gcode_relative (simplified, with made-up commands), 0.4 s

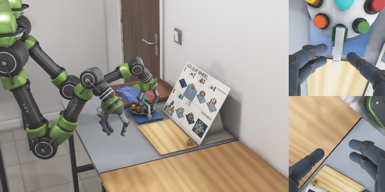R 446 -324 212, 9 1 -100, -77 64 -7, 40, tips 0 -29 145, 12 27 146, -12 28 147. L 685 140 86, -5 1 -100, 98 17 -5, 31, tips 0 25 145, 12 -23 146, -12 -24 146. Base. Camera 253 -1704 972, 20 89 -40, 97 -23 -2

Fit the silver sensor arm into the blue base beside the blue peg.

T2 G91 G1 X-0.4 Y-0.5 Z20.1 A0.0 B0.0 C0.0 S35.9
T2 M100 (thumb) 0.0 3.2 0.1
T2 M100 (index) 0.0 -3.1 0.1
T2 M100 (middle) 0.0 -3.2 0.1
